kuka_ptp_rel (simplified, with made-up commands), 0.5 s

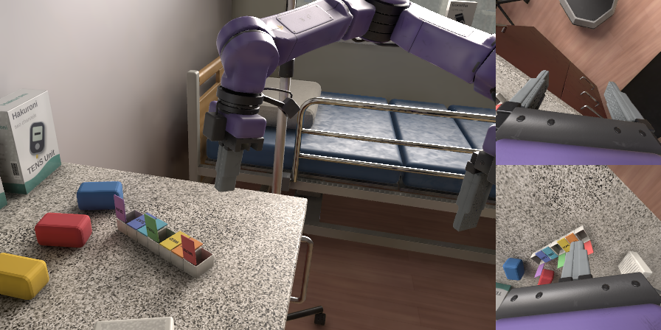R joints 126 60 51 93 79 88 171, 558 -358 149, 15 3 -99, -17 99 1, 0. L joints 122 16 81 108 90 98 -123, 357 -31 215, 0 0 -100, 0 100 0, 94. Torso joints 791. Camera 752 189 478, -35 -82 -45, -93 37 4

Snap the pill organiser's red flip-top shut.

R: PTP_REL {A1 -9.92, A2 -11.16, A3 4.33, A4 -14.00, A5 5.26, A6 -8.69, A7 -3.55}
R: GRIP(0.1)
L: PTP_REL {A1 0.05, A2 -0.05, A3 0.07, A4 0.09, A5 0.01, A6 0.01, A7 0.15}
